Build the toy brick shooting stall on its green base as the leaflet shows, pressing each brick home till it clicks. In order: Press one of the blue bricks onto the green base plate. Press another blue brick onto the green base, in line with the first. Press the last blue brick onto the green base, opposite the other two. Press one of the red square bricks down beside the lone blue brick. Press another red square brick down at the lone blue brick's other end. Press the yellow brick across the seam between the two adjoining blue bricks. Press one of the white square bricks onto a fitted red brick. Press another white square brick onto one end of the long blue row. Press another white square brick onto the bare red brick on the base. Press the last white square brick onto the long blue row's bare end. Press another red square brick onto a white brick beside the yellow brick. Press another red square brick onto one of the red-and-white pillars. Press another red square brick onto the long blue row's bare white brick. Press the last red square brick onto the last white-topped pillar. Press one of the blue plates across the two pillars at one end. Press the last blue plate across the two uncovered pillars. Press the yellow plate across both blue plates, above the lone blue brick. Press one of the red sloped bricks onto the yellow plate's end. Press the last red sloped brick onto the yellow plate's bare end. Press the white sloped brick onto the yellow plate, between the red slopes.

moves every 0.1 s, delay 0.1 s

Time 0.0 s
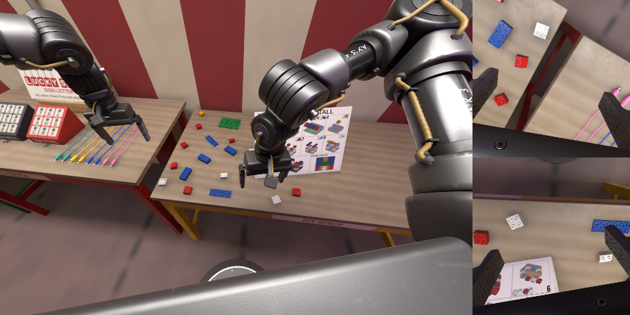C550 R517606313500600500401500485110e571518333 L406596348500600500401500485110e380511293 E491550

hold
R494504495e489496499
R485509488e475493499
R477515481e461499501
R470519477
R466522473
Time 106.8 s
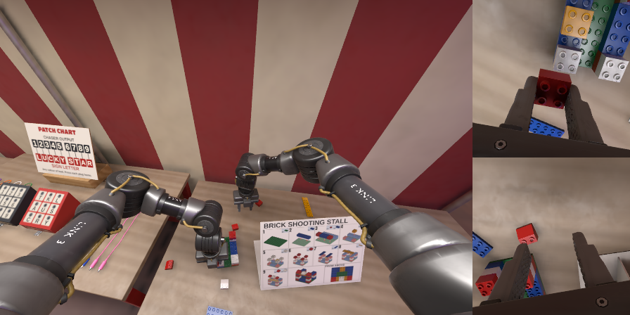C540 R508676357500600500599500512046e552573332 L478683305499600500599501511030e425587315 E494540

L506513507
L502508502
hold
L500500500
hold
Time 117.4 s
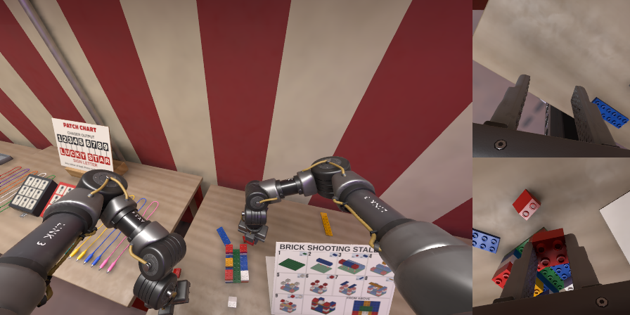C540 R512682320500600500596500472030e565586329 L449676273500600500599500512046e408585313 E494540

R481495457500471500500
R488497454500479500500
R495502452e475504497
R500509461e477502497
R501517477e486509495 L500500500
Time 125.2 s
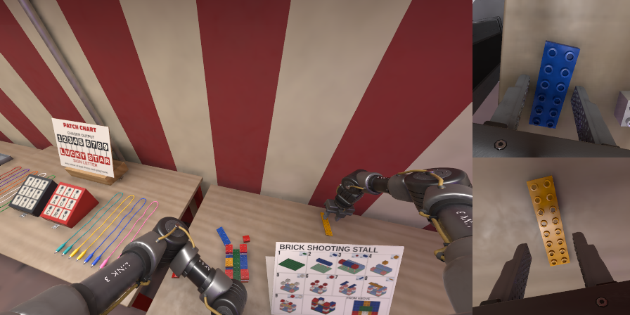C540 R619692354500600500599500483046e621578309 L488706253500600500528500596046e448617296 E494540

L500500499
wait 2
L500500500500500500460
L500500500500500500460
L500500500500500500460
L500500499500500500469
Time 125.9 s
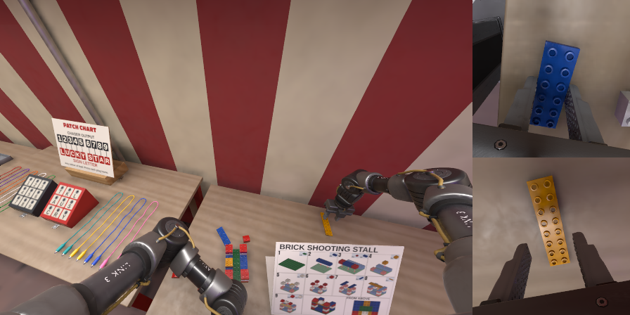C540 R619692354500600500599500483046e621578309 L488706253500600500527500596031e448617296 E494540

hold
hold
L500492502500499499500
L500478505500498499500
L502468515500497500500
L504466529500496501500e504469523
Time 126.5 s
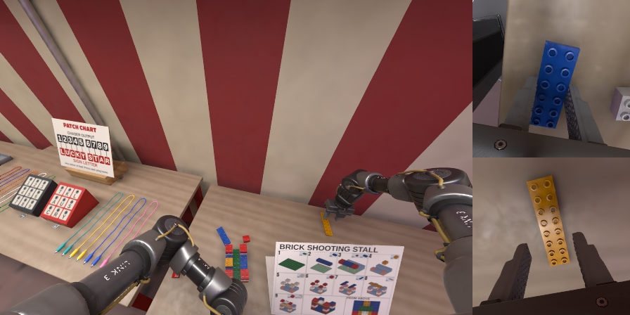C540 R619692354500600500599500483046e622578310 L488700255501600500526500597031e448613300 E494540

L506468541500494501500e503456529
L507474548500494500500e497455528
L508478551500494500500
L507480552500493500500
L507480553500493499500
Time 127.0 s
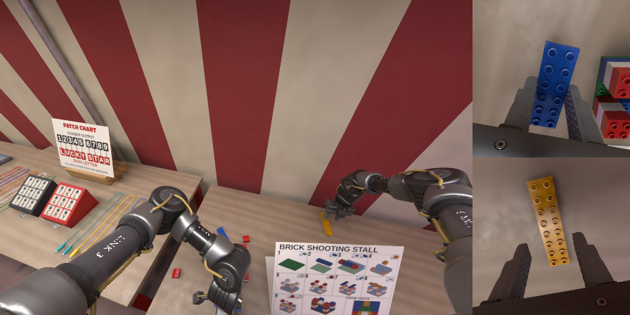C540 R619692354500600500599500483046e621578309 L491686277500600500516500599031e445593312 E494540

L507481553500494499500
L508482553500494500500
L508483552500493500500e499476508
L508489551501493500500
L507500548501494500500
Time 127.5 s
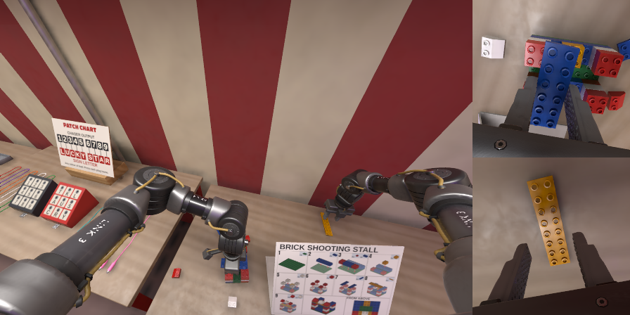C540 R619692354500600500599500483046e621578309 L495677305500600500503500600031e442581317 E494540

L505512536501496500500
L503520520501497499500
L501520507
L499511501e500510497
L499503499500500500500e499506498
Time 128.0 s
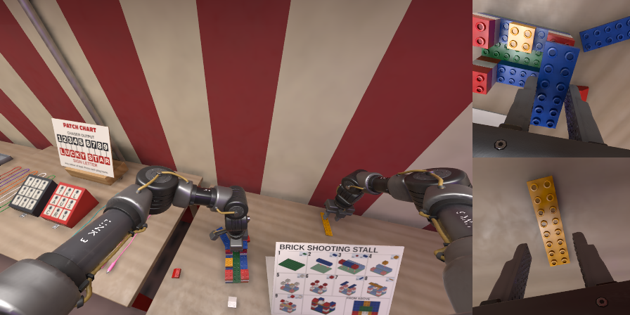C540 R619692354500600500599500483046e621578309 L497683318501600500498500600031e444585315 E494540

L499500499
hold
hold
L501509500500500501500
L501516501
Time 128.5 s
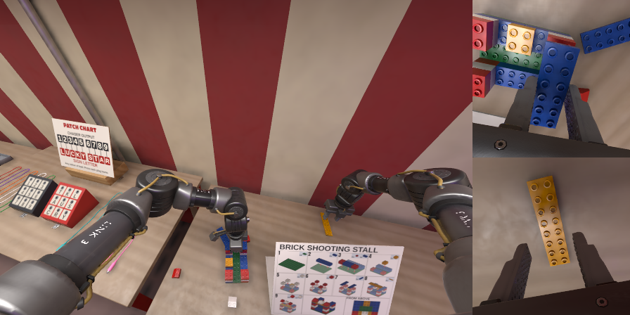C540 R619692354500600500599500483046e621578309 L497684318500600500497500600031e444587315 E494540

L501515500
L500509500
L500506500
L499505500
L499510500
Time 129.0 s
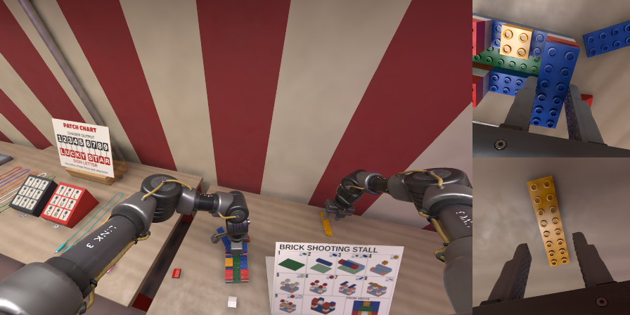C540 R619692354500600500599500483046e621579310 L498689318500600500497500600031e445590314 E494540

L499515500
L499517500
hold
L499511500
L499504500
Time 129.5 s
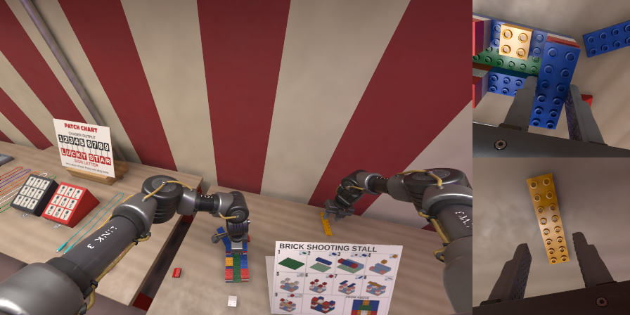C540 R619692354500600500599500483046e621579311 L498690319500600501497499600031e446591314 E494540

L499503500
hold
hold
hold
L499499500
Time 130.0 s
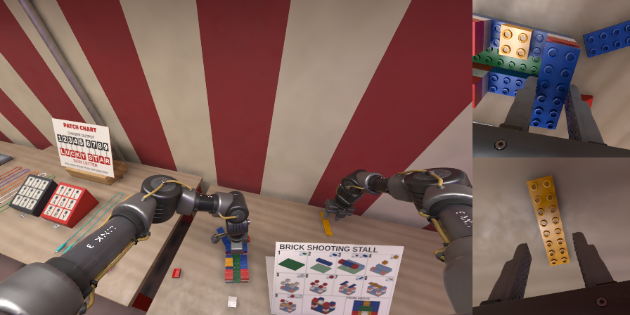C540 R619692354500600500599500483046e621578310 L498690319500600500497500600031e445590314 E494540

L499496500
hold
hold
L500502500
L500504500
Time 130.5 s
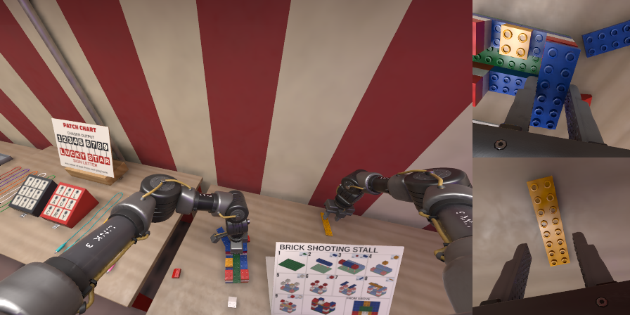C540 R619692354500600500599500483046e621578310 L497689318500600500497500600031e445590314 E494540

L499505500
L500505500
L500509500
L499514500
L499515500
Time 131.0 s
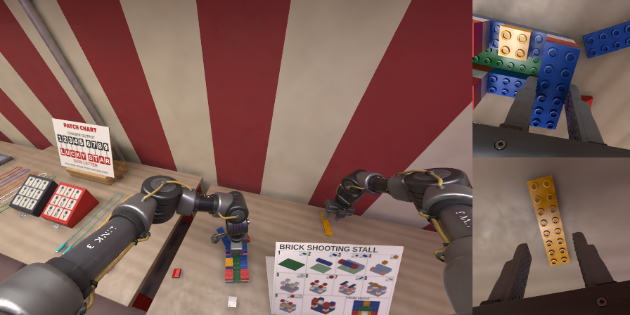C540 R619692354500600500599500483046e621579310 L498691319500600500497500600031e446591314 E494540

hold
L499507500
L499502500
L499501500
L499500500
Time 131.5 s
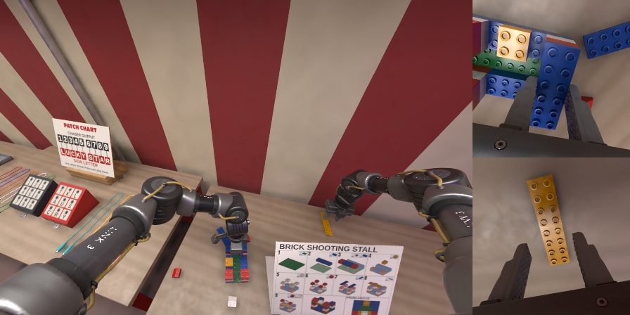C540 R619692354500600500599500483046e621578309 L497691318500600500497500600031e445591313 E494540

hold
hold
L500500499500500500515
hold
hold
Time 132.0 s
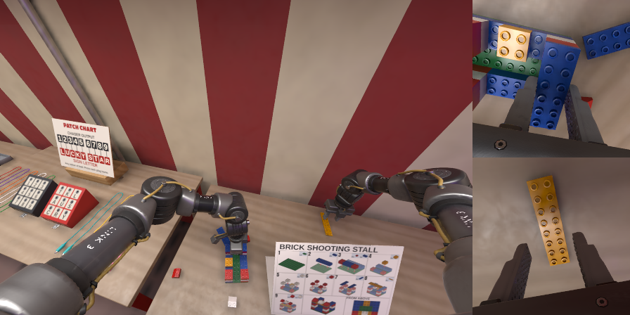C540 R619692354500600500599500483046e621578309 L497691318500600501497499600046e445591313 E494540

hold
L500498500500501500500
L498487502500504500500
L495475506500508500500e493479509
L488476514500519500500e489473511
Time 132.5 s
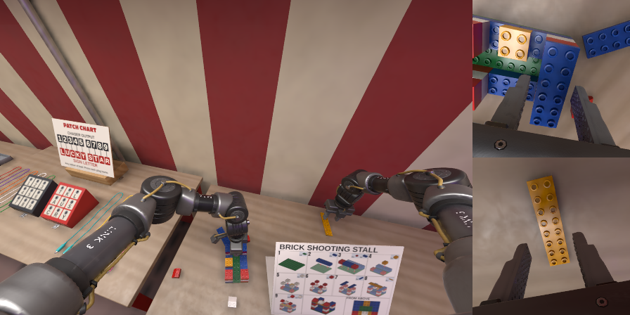C540 R619692354500600500599500483046e621578309 L496686319500600501503499600046e443587315 E494540

L481485521499530500500e488474510
L476496527499535500500
L475504528500536500500
L476512526500536500500
L479517524500535500500
